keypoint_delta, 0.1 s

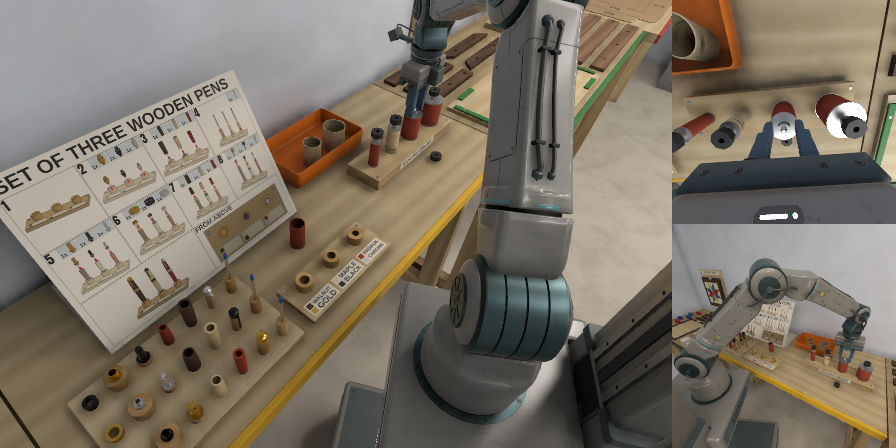R 212 527 871, 0 100 1, 64 -1 77, 32. Base. Camera 1495, 4 73 68, 100 -5 0

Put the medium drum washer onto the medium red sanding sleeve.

R499495499500500501500500501 B500500500
